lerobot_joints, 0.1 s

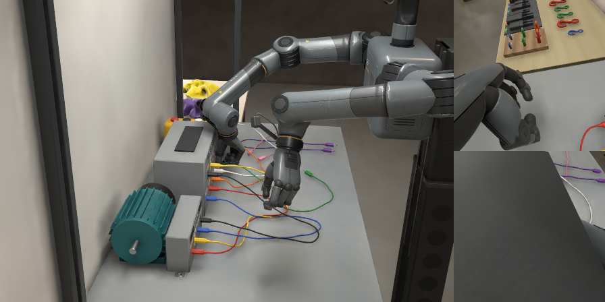R joints 83 26 -100 60 -91 86 3, 576 -78 36, 33 7 -94, -58 -77 -26, 8, tips 13 30 107, 26 65 109, 6 43 69, -13 40 62. L joints 103 121 -113 123 -115 82 -41, 410 470 203, 37 -5 -93, 29 -94 17, 10, tips 17 -28 108, 26 -65 109, 6 -44 75, -13 -41 67. Torso joints 728. Base. Camera 388 1640 847, 9 -91 -40, -99 -11 1
{"right_j1.pos": 83.3, "right_j2.pos": 26.5, "right_j3.pos": -99.5, "right_j4.pos": 60.0, "right_j5.pos": -90.8, "right_j6.pos": 86.0, "right_j7.pos": 3.3, "right_grip.pos": 8, "right_thumb_x.pos": 13.5, "right_thumb_y.pos": 29.8, "right_thumb_z.pos": 107.0, "right_index_x.pos": 25.6, "right_index_y.pos": 65.3, "right_index_z.pos": 109.1, "right_middle_x.pos": 5.6, "right_middle_y.pos": 43.2, "right_middle_z.pos": 69.4, "right_ring_x.pos": -13.2, "right_ring_y.pos": 40.5, "right_ring_z.pos": 61.6, "left_j1.pos": 103.0, "left_j2.pos": 121.0, "left_j3.pos": -113.3, "left_j4.pos": 123.1, "left_j5.pos": -114.6, "left_j6.pos": 81.8, "left_j7.pos": -41.0, "left_grip.pos": 10, "left_thumb_x.pos": 16.8, "left_thumb_y.pos": -27.7, "left_thumb_z.pos": 107.6, "left_index_x.pos": 25.6, "left_index_y.pos": -64.9, "left_index_z.pos": 109.3, "left_middle_x.pos": 5.6, "left_middle_y.pos": -43.6, "left_middle_z.pos": 74.8, "left_ring_x.pos": -13.1, "left_ring_y.pos": -40.6, "left_ring_z.pos": 66.5, "t1.pos": 727.5, "forward.pos": 0.0, "left.pos": 0.0, "turn_left.pos": 0.0}

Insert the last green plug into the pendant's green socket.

{"right_j1.pos": 83.3, "right_j2.pos": 26.5, "right_j3.pos": -99.5, "right_j4.pos": 59.7, "right_j5.pos": -90.8, "right_j6.pos": 86.0, "right_j7.pos": 3.2, "right_grip.pos": 11, "right_thumb_x.pos": 17.8, "right_thumb_y.pos": 27.9, "right_thumb_z.pos": 108.0, "right_index_x.pos": 25.5, "right_index_y.pos": 64.9, "right_index_z.pos": 108.9, "right_middle_x.pos": 5.6, "right_middle_y.pos": 43.6, "right_middle_z.pos": 74.3, "right_ring_x.pos": -13.4, "right_ring_y.pos": 40.0, "right_ring_z.pos": 65.3, "left_j1.pos": 103.0, "left_j2.pos": 120.8, "left_j3.pos": -113.4, "left_j4.pos": 122.9, "left_j5.pos": -114.5, "left_j6.pos": 81.8, "left_j7.pos": -40.9, "left_grip.pos": 11, "left_thumb_x.pos": 16.8, "left_thumb_y.pos": -27.3, "left_thumb_z.pos": 107.7, "left_index_x.pos": 25.2, "left_index_y.pos": -64.8, "left_index_z.pos": 109.3, "left_middle_x.pos": 5.6, "left_middle_y.pos": -43.5, "left_middle_z.pos": 75.3, "left_ring_x.pos": -13.3, "left_ring_y.pos": -41.0, "left_ring_z.pos": 67.0, "t1.pos": 727.6, "forward.pos": 0.1, "left.pos": 0.0, "turn_left.pos": 0.0}
